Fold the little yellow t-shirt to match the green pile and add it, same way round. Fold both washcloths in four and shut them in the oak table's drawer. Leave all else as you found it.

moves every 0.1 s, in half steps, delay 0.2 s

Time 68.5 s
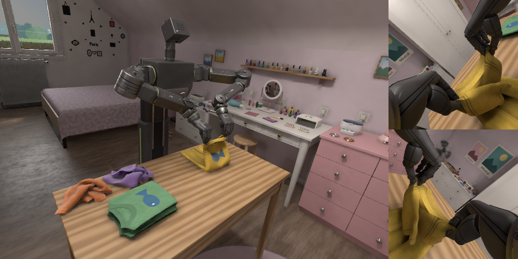C522 R528606479517598490586480453000t512531604i518541605m502539606r490537601l476540592e443537454 L554606502508598482465520591000t511471605i514459605m504460605r490462602l477460592e588539586

R457552547495500491500 L457552549491500496500
R459548546496500493500 L459548546491500498500
R460546544496500493500 L460548544493500498500
R462546543 L462546543493500498500
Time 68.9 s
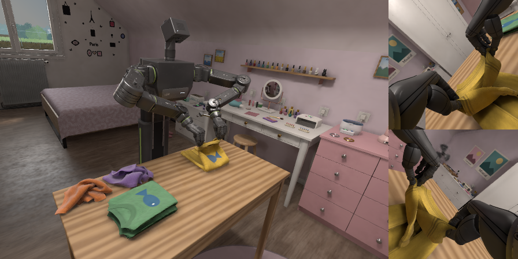C522 R521614487522597488585475453000t512531604i518541605m502539606r490537601l476540592e442546454 L547614509510597476465525590000t511471605i514459605m504460605r490462602l477460592e588548587

R463546541497500495500 L463546541
R465546538497498495500e481568515 L465546538493500498500e485564523
R466546536e470574519 L466544536e484570531
R468544534498500494500e463576523 L470544535495500497500e479572539
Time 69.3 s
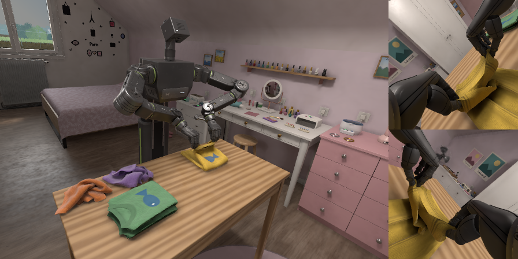C522 R516621493525596486584471454000t512531604i518541605m502539606r490537601l476540592e441555456 L541621516511596473465529589000t511471605i514459605m504460605r490462602l477460592e586556589

R469542531e463572524 L471542533496500499500e478568541
R472540528498500494500e464566526 L475540530496500499500e476562542
R476536527e464560526 L476538527496500499500e476556540
R478534525497500497500e467550525 L480532524496500499500e476548535
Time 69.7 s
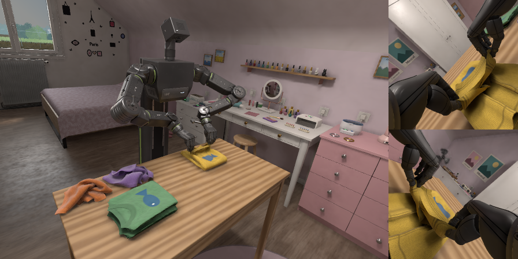C522 R511628498527595485583469454000t512531604i518541605m502539606r490537601l476540592e436566459 L537628521511595471466532588000t511471605i514459605m504460605r490462602l477460592e583567594

R479528520e473542522 L481528522e481538528
R485520514 L486520516498500499500
R492510508499500498500
hold
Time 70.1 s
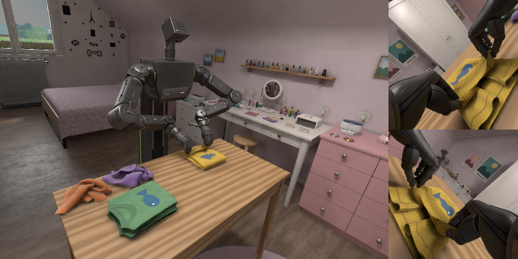C522 R508633502529594484583467455000t512531604i518541605m502539606r490537601l476540592e431575463 L534633525512594469466533588000t511471605i514459605m504460605r490462602l477460592e580575600

hold
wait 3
R493500506 L496500507
R489502511e488512509 L491500513e492510517
R484502517e481518513 L486502518e490516523
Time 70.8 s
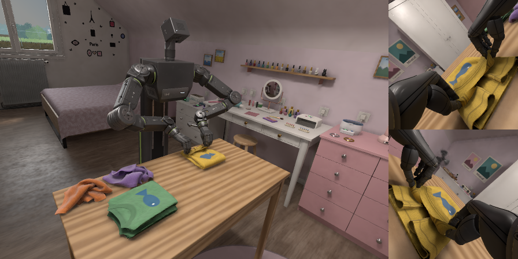C522 R507634502530594484583466455000t512531604i518541605m502539606r490537601l476540592e430577464 L533634525512594468466534588000t511471605i514459605m504460605r490462602l477460592e579577601

R484502517e479520514 L486502518e488518524
R487502514 L490502515
hold
hold
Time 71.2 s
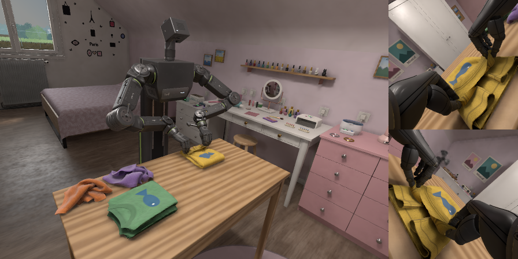C522 R506634504530594484583466455000t512531604i518541605m502539606r490537601l476540592e428579465 L532635527512594468466534588000t511471605i514459605m504460605r490462602l477460592e578579604

hold
hold
hold
R499500502501500502500t502512496i499492497m501498498r499504502l499502501 L499500502502500499500t503485495i502508497m500501498r499497500l499497500
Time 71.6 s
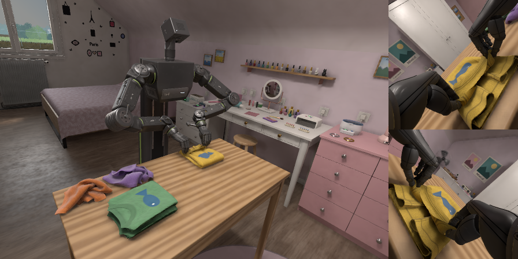C522 R505635505530594484583466455000t512531604i518541605m502539606r490537601l476540592e427580466 L531635528512594468466534588000t511471605i514459605m504460605r490462602l477460592e577580605

R499500502501500504500t501501499i500505500m500509500r498513502l498511502e493504504 L497500503502500501500t502497498i502497500m500491500r499488502l498489501e496504507
R497500503502500506500t500488500i500516501m500519499r498522503l499520501e488508508 L497500503505500503500t501510500i502481502m500482500r499480502l499480501e492506510
R495500505503500505500t501484501i500520501m500521500r499521501l501521500e484510509 L495500503507500502500t500515500i502480501m500478501r500480501l500480500e493508514
R493500506503500505500t500484500i500520499m501517499r501514499l502514499e486508508 L495500505507500502500t500517501i502482500m500484500r501488499
R494500508503500505500t500492500r501507498l501505499e488510508 L493502506507500502500t500509500r501494498l501493499
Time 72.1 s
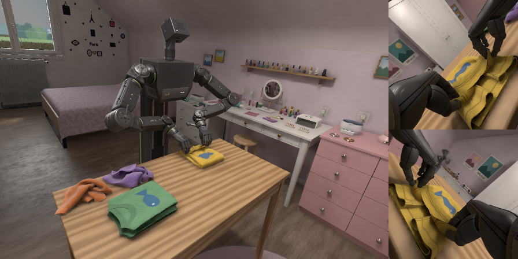C522 R505635505528595484583468455010t512526604i518548607m502551606r488552604l475553594e426581466 L531635528512595470465532588012t513474604i516450606m503448605r488448604l475447593e577580606

R494500508504500507500i500505499r501505499l501504499e489508507 L493502506507500502500t500503500i500496499r501495498l501495499
R494500508505500509500e491508506 L492502508509502504500r500496499
R490500511506498513500 L490500509512502505500
R489500513506498515500 L489500511516504506500
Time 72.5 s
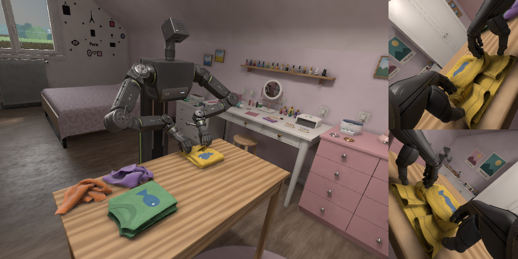C522 R504635506524596486584472454036t512515604i518564605m503564605r489563602l476564592e424582468 L530635529510596474465528589037t513486604i518437606m503436605r490438602l476436592e576581607

R488500516509496516500 L485500514516502506500
R486502518509496516500 L484500517518504505500
R484500519509496516500 L482500519519504507500
R482500519509496516500 L482500519519504507500
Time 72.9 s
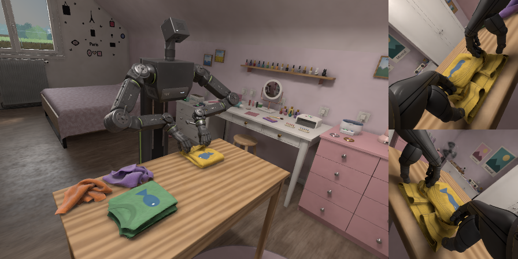C522 R502635508517598490587481454036t512515604i518564605m503564605r490564602l477565592e424583468 L528636531507598481466520592037t512486605i517436605m503436605r489436602l476434591e577580606

R482500519509496516500 L482500519516504506500
R482500519508496514500 L482498519516504506500
R483498521505496511500 L482498519
R483498521505496509500 L482498519509504504500
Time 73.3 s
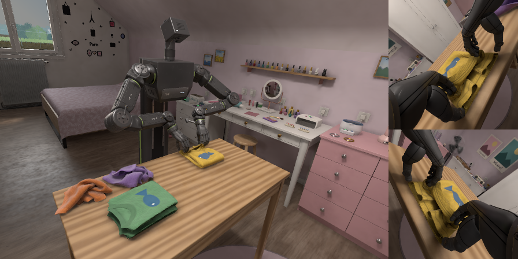C522 R499636511508600495589491455036t512515604i518564605m503564605r490564602l477565592e425582468 L525636534503600491467510594037t512486605i517436605m503436605r489436602l476434591e577580605

R483498521504496507500 L480498520509504502500
R483496521504494507500e486512510 L480496520509506502500
R484494525504494507500e460538536 L480496520507506502500
R483496521e435556559 L482496519507506502500
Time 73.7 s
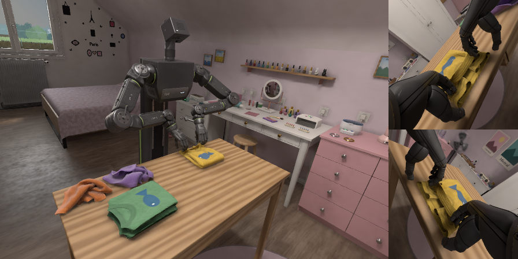C522 R497635515503600498590496457036t512515604i518564605m503564605r490564602l477565592e425582468 L523636538501600496469504595037t512486605i517436605m503436605r489436602l476434591e577580604

R485498514501496504500e438548556 L486496516
hold
R494500502
hold
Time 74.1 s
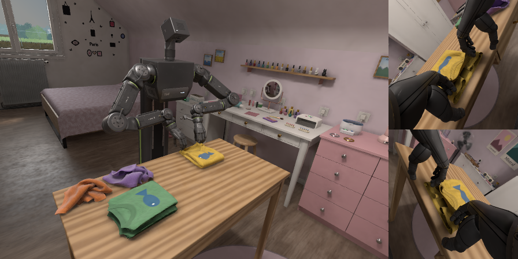C522 R494635518500600500592500460036t512515604i518564605m503564605r490564602l477565592e418589474 L520635540500600500472500596037t512486605i517436605m503436605r489436602l476434591e577580604

R498500501 L500500500
hold
hold
hold
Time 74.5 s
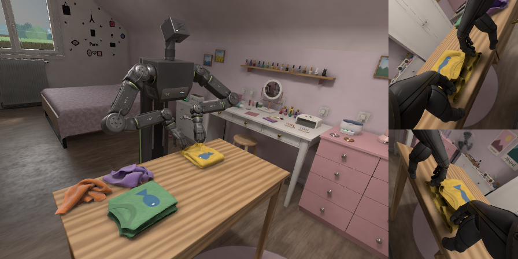C522 R494635518500600500592500460036t512515604i518564605m503564605r490564602l477565592e416590476 L520635541500600500472500596037t512486605i517436605m503436605r489436602l476434591e577580604

R500498500 L500500500
R501500498 L501500498 B498500500
R503500495 L503500497 B497500500
R505500495 L505498495 B496500500
R507498494 L507498494 B495500500
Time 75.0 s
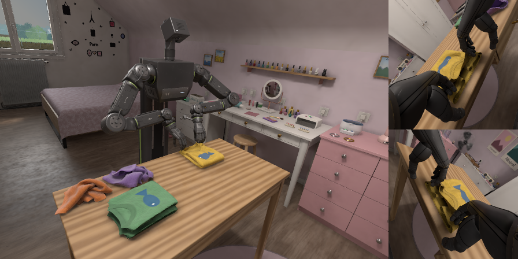C522 R494635518500600500592500460036t512515604i518564605m503564605r490564602l477565592e416590476 L520635540500600500472500596037t512486605i517436605m503436605r489436602l476434591e577580604

R510498489 L510500489e508490492 B493500500
R511498487 L511500489 B492500500
R513498486 L513500486 B491500500
R516500483 L514498484 B490500500
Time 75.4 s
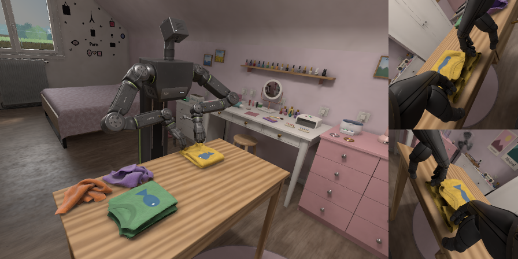C522 R494635518500600500592500460036t512515604i518564605m503564605r490564602l477565592e415590477 L520635541500600500472500596037t512486605i517436605m503436605r489436602l476434591e576580605

R518500481 L518498481 B490500500
R519500478 L519498478 B489500499
R521498478 L521500478 B488500499
R522498475 L522500475 B486500500
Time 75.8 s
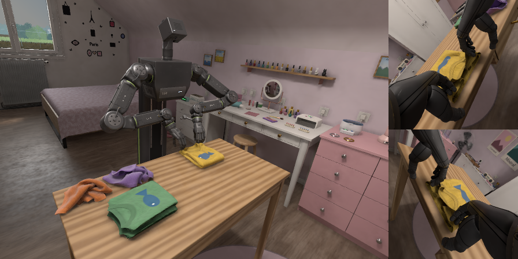C522 R494635518500600500592500460036t512515604i518564605m503564605r490564602l477565592e413589479 L520635541500600500472500596037t512486605i517436605m503436605r489436602l476434591e574578607

R522498475 L522498475 B485500500
R524498473 L524498473 B485500500
R526498472 L526498472 B485501500
R527498470500500500500 L527500470 B484501500
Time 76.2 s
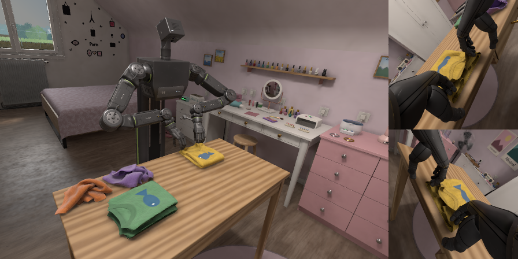C522 R493635518500600500592500460036t512515604i518564605m503564605r490564602l477565592e411588482 L519635541500600500472500596037t512486605i517436605m503436605r489436602l476434591e572576610

R529500469 L529500469e508484485 B483500499
R527498470 L527498470 B483500499
R529498467 L527498468 B482500500
R529500467e519488487 L529498467 B482500500
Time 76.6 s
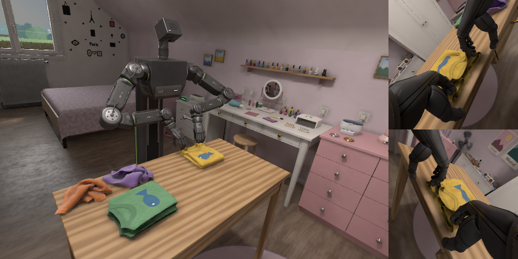C522 R494635518499600500592500460036t512515604i518564605m503564605r490564602l477565592e409587486 L520635541500600500472500596037t512486605i517436605m503436605r489436602l476434591e568575613

R530500467 L530498467 B482500500
R530498467 L530498467 B482500499
R530498465 L532498466 B482500499
R530498467 L530498467 B482500500
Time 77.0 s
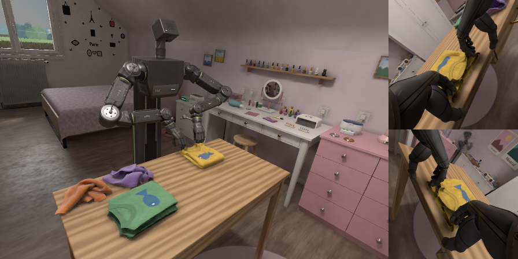C522 R493635519500600500592500460036t512515604i518564605m503564605r490564602l477565592e407585489 L519635541500600500472500596037t512486605i517436605m503436605r489436602l476434591e565572616

R530498467 L530498467 B482500500
R530498467 L530500467 B482500500
R530498467 L529498467e505486480 B483501499
R529498467 L529498467 B483501500
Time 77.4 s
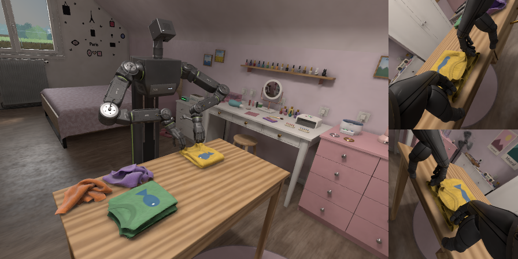C522 R493635518499600500592500460036t512515604i518564605m503564605r490564602l477565592e404584494 L519635541500600500472500596037t512486605i517436605m503436605r489436602l476434591e560571620

R529498467 L529498469500498500500 B483500500
R527498470 L527498470 B484500500
R526498472 L525498470 B485500499
R526500472 L526498472 B485500499
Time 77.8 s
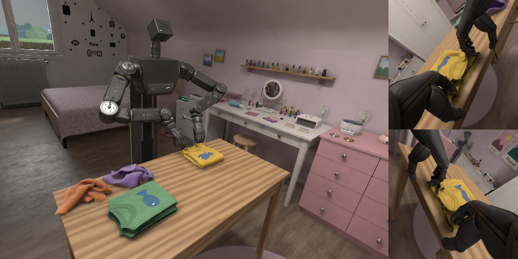C522 R494635518499600500592500460036t512515604i518564605m503564605r490564602l477565592e403583498 L520635541500600500472500596037t512486605i517436605m503436605r489436602l476434591e556569622

R524500473 L524500475 B486500500
R520498476e519488493 L522498475 B487500500
R521498478 L521498478 B488500500
R521498478 L519498478 B488500500
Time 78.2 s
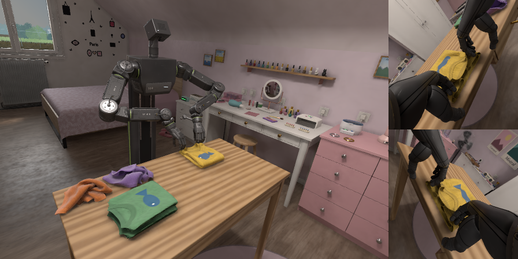C522 R493635518499600500592500460036t512515604i518564605m503564605r490564602l477565592e401582502 L519635541500600500472500596037t512486605i517436605m503436605r489436602l476434591e552568624

R518500481 L518500481 B489500500
R516498481 L516500483 B491500499
R514498484 L514498484 B492500499
R512498484 L513498486 B493500500
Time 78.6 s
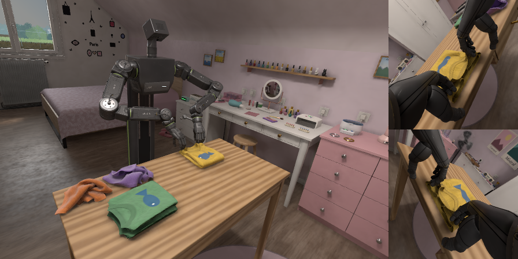C522 R494635518499600500591500460036t512515604i518564605m503564605r490564602l477565592e401581505 L519635541500600500472500596037t512486605i517436605m503436605r489436602l476434591e549567626

R510500489 L510498489 B494500500
R508498492 L506498492 B495500500
L506498492 B496500500
R503498495 B497500500
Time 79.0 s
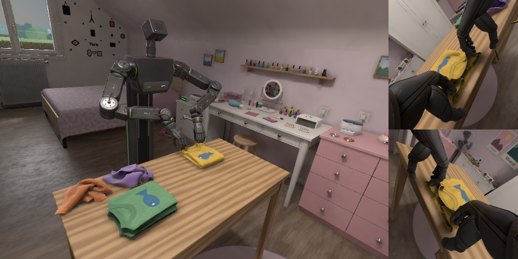C522 R494635518500600500591500459036t512515604i518564605m503564605r490564602l477565592e400580507 L520635541500600500472500596037t512486605i517436605m503436605r489436602l476434591e547567627

R501498498
hold
hold
hold
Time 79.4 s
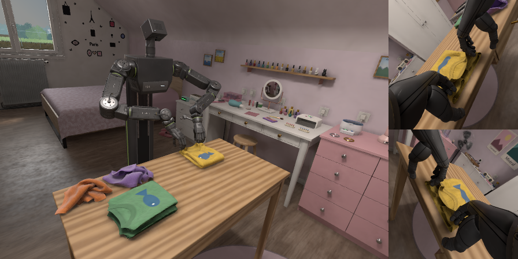C522 R494635518500600500591500459036t512515604i518564605m503564605r490564602l477565592e400580508 L520635541500600500472500596037t512486605i517436605m503436605r489436602l476434591e546567627

hold
Rt500499500i500501500r500501500l500501500
R495498505499500496500t500494500i500506500m500506500r500506500l501505500 L495498505498498499500t500506500i500494500m500494500r500494500l500494500
R490498509498502494500t500488500i500512500m500512500r500512500l501510500 L489496507493498498500t500511500i500489500m500489500r500488500l501491500
R487496512495504491500t500484500i500516500m500516500r500515500l500513498 L487496512491496496500t500516500i500484500m500484500r500485500l501488499
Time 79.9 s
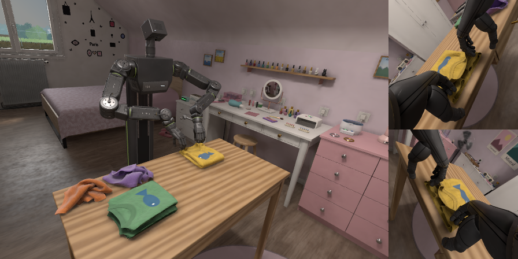C522 R494635517500600500591500459036t512515604i518564605m503564605r490564602l477566592e400580508 L520635541500600500472500596037t512486605i517436605m503436605r489436602l476434591e546567627

R483496515495504491500t500482500i500516500m500518500r500515500l500513496 L483496515489496497500t500518500i500485501m500482500r500483500l501488497
R483496515494504487500t500486499i500513499m500513500r500513500l499510496 L481496515488494495500t500514499i500487500m500486500r500489500l500490496
R481496515494504487500l500507496 L483496515486494495500r500492500l499492496
R483496515491506484500 L485496514484494494500i500496499r500496500
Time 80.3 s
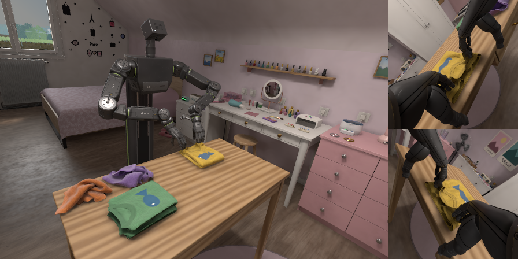C522 R492635519503600498591496458068t512499605i518580606m503580605r489579603l477579590e397581508 L518635542501600496471504595068t512501605i518421606m503420606r489421602l477421590e546568629

R485496512491506482500 L487494514479494493500
R489494511487508476500 L489494511475492490500
R490494509486508473500 L490494511472492489500
R492494508483508469500 L494496510470490487500
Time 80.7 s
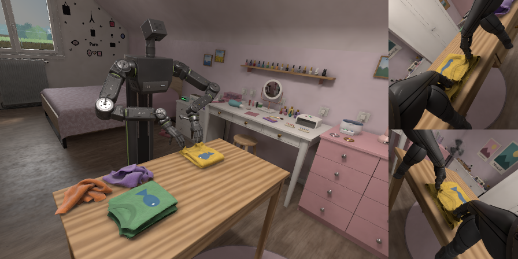C522 R490634521511599494589487456081t512491603i518587605m503587605r489587603l477584588e393584510 L516634544504599488468513594081t512508604i518413605m503412606r489412602l477416588e545572633

R492496508483508469500 L494494508467492486500
R492496508483508467500 L494496508465492487500e481534528
R493498506483510469500 L494498508465492487500e480534524
R495500503483508469500 L495500505467492486500e480532520
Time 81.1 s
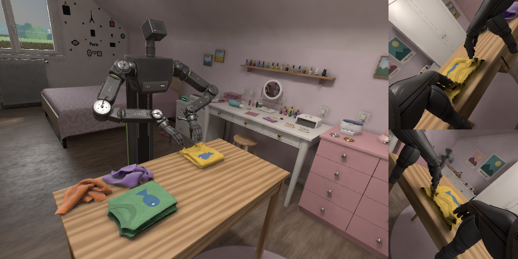C522 R490633522526595485584470454081t512491603i518587605m503587605r489587603l478583588e387588514 L515633544511596473465529589081t512509604i518412605m503412606r489412602l477416588e543577638

R497502503484506473500 L497502503470492487500
R498506501485506475500e486520526 L500504500474494488500
R501508498486504477500 L502508499476496488500
R503510497486504479500 L501510498478496489500
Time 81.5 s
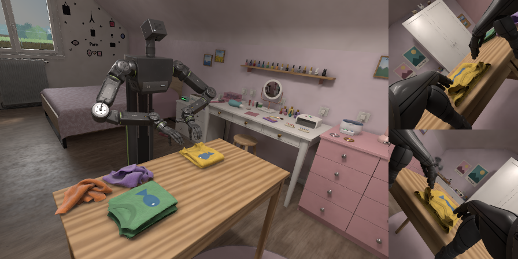C522 R489633522540588476575453454081t512491603i518587605m503587605r489587603l478583588e383593519 L515633545520588457464547580081t512509604i518412605m503412606r489412602l477416588e540582642

R503512497487504483500 L503512497481496491500
R503512497490504484500 L503512497483496492500
R501510498492502488500 L503510497486498493500
R501508498495502491500 L501506498
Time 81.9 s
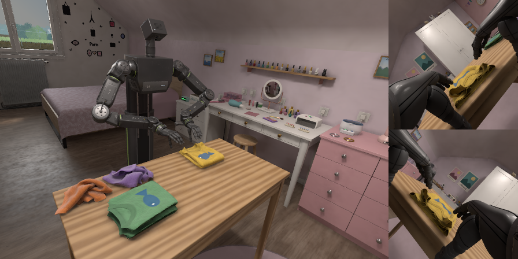C522 R490634521549581468568441456081t512491603i518587605m503587605r489587603l478583588e382595523 L516634544526581447465559573081t512509604i518412605m503412606r489412602l477416588e537586643

hold
L498500501498500499500
L499500502
hold
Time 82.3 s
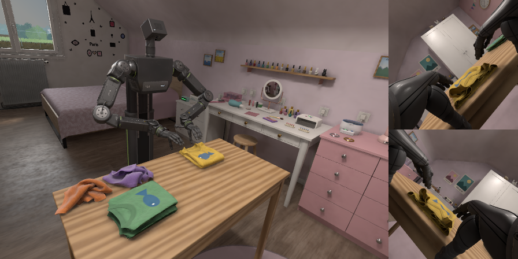C522 R491635520553577465564436457081t512491603i518587605m503587605r489587603l478583588e382597525 L516635543528577443466564569081t512509604i518412605m503412606r489412602l477416588e535588643

hold
hold
R501498496 L505498497
R506498490 L511498493502500499500
R510498485501498502500 L515500488502500501500
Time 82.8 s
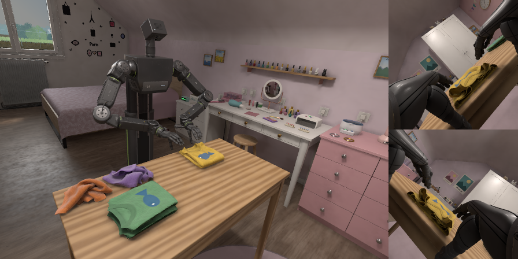C522 R491636520553577465564436457081t512491603i518587605m503587605r489587603l478583588e382598526 L516636543529577442466564569081t512509604i518412605m503412606r489412602l477416588e535588643

R514500482 L519500487
R515502479501498504500 L521502486502502501500
R513504478 L521504486504502501500
R513506480503498503500 L521506486504502501500
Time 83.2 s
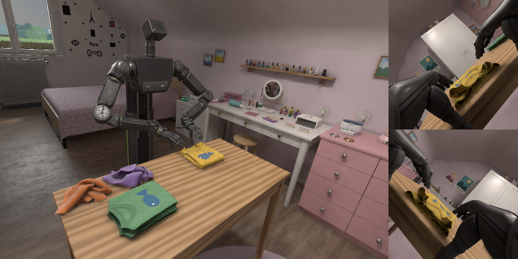C522 R492635518553577465564436458081t512491603i518587605m503587605r489587603l478583588e383597525 L518636542528577443466564569081t512509604i518412605m503412606r489412602l477416588e535588642

R512508482503498503500 L517508487505502503500
R509510487503498503500 L514510490
R506512492 L509512494
R503516495501500502500 L506516498502500501500
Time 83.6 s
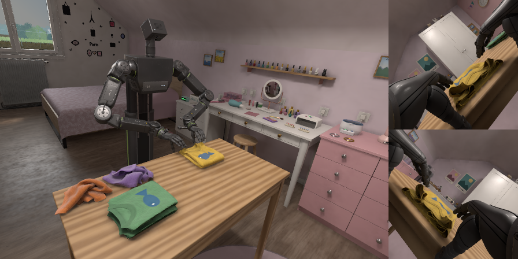C522 R494637515552579467566438457081t512491603i518587605m503587605r489587603l478583588e385596523 L522637539527579444466562571081t512509604i518412605m503412606r489412602l477416588e536587641

R499520498501500502500 L502520499e499502490
R498524501 L498524501
R498528501 L498528501
R499530502 L498530501
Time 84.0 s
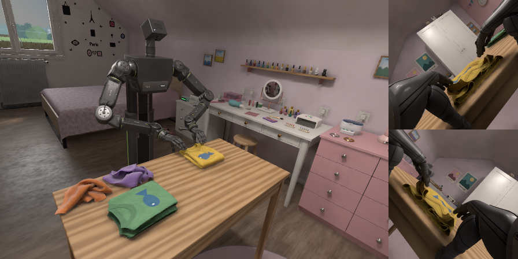C522 R495639514551579467567439457081t512491603i518587605m503587605r489587603l478583588e386597524 L523639538526580446466560572081t512509604i518412605m503412606r489412602l477416588e536587640

R499530502e510508506 L499530502
R499528502 L499528502
R498524501 L499524502
hold
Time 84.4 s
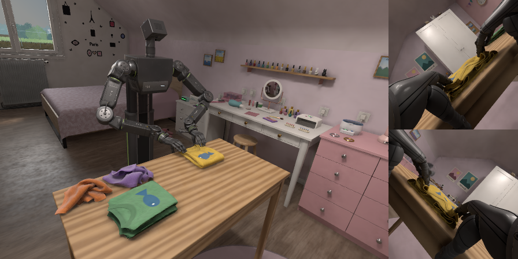C522 R495644514551580468567440457081t512491603i518587605m503587605r489587603l478583588e387598525 L523644538526580446466560572081t512509604i518412605m503412605r489412602l477416588e535589639

R498508501
Lm500502500
Li500501500
Ri500497501 L500502500m500503500
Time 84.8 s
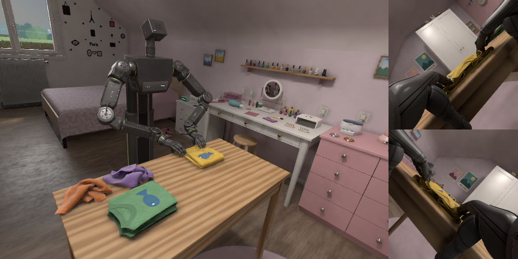C522 R495647514551580467567440457081t512491603i518589604m503588605r489587603l478583588e387599526 L523647538526580445466560572081t512509604i518412605m503411605r489412602l477416588e533590639

Rm501499500
hold
Ri499496501 Li500502501m500503501
Rm500499501 Lm500504501r501501500
